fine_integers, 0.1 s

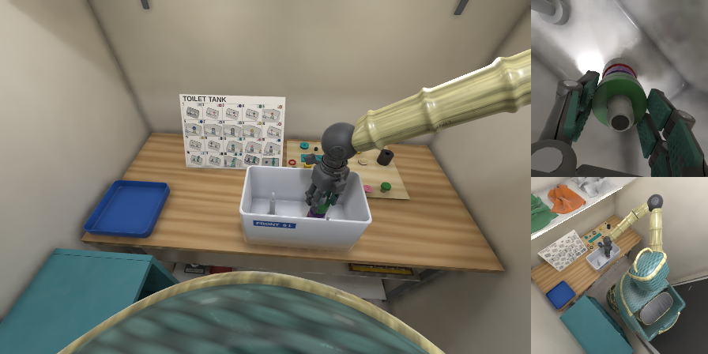R 544 -45 150, 0 0 -100, 63 -77 0, 55. Base. Camera 126 20 704, 63 17 -75, 26 -97 0
54431,-4544,14965,29562,10556,-1,5497,0,0,0

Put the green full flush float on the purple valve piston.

54391,-4613,12378,29570,10544,27,4490,-2,0,-4
